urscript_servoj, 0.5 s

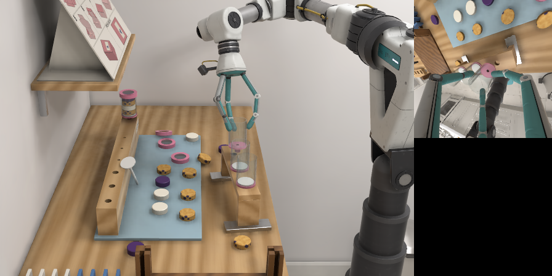R joints 97 79 -101 118 -67 72 -4, 376 -202 197, -5 47 -88, -80 -55 -24, 48, tips 0 -31 199, 25 15 198, -27 14 199. Torso joints 413. Base. Camera 685 1235 868, -14 -89 -43, -99 15 1
servoj([1.6907, 1.3827, -1.7553, 2.0516, -1.1613, 1.2514, -0.0707])
rq_move(185)
set_thumb([0.000, -0.031, 0.199])
set_index([0.025, 0.015, 0.198])
set_middle([-0.027, 0.014, 0.199])
set_torso([0.413])
set_base([0.000, 0.000, 0.0000])

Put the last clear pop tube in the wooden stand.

servoj([1.6872, 1.3825, -1.7560, 2.0548, -1.1715, 1.2680, -0.0854])
rq_move(207)
set_thumb([0.000, -0.020, 0.196])
set_index([0.013, 0.006, 0.195])
set_middle([-0.014, 0.003, 0.195])
